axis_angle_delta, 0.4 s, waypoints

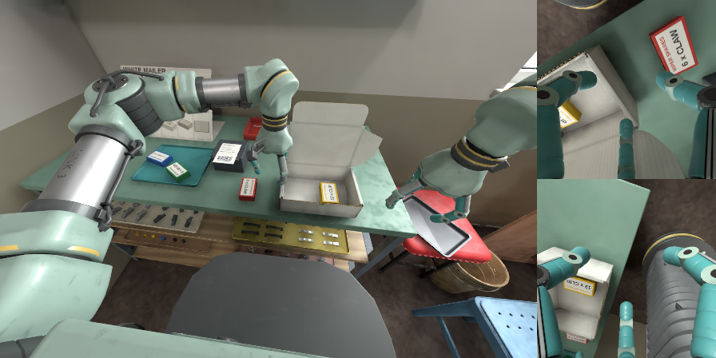R 397 -300 148, 14 0 -99, -96 26 -13, 89, tips 0 -52 147, 45 26 146, -45 26 147. L 491 39 119, -2 0 -100, -2 100 0, 74, tips 0 45 147, 39 -22 147, -39 -23 147. Base. Head 7 46. Camera 105 8 490, 69 8 -72, 12 -99 0

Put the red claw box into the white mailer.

right position: 0.0 0.0 0.0; rotation: -0.86 0.44 -0.24 0.1; gripper: 8.9; thumb: 0.0 0.0 0.0; index: 0.0 0.1 0.0; middle: 0.0 0.1 0.0
left position: 0.8 7.2 -3.1; rotation: 0.13 -0.62 0.77 1.6; gripper: 9.2; thumb: 0.0 0.9 0.0; index: 0.8 -0.5 0.0; middle: -0.8 -0.4 0.0
base: 0.0 0.0 0.0
